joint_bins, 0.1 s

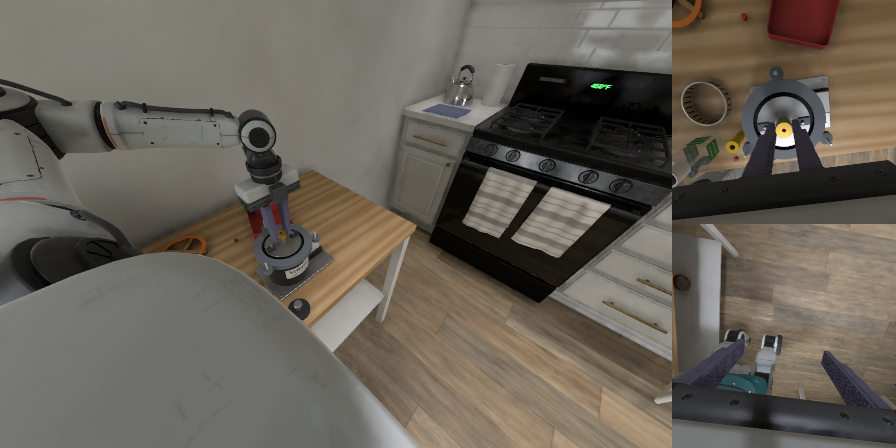R joints 139 52 -103 121 -51 97 -111, 313 -203 355, 0 0 -100, 0 -100 0, 128. L joints 28 102 -34 119 96 -80 112, 323 454 158, 1 0 -100, 100 0 1, 27. Torso joints 367. Base. Head 45 42. Camera 129 59 563, 53 52 -67, 71 -71 0

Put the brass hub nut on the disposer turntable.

128 128 128 128 128 128 128 255 128 129 127 129 128 130 126 73 128 128 128 128 128 128
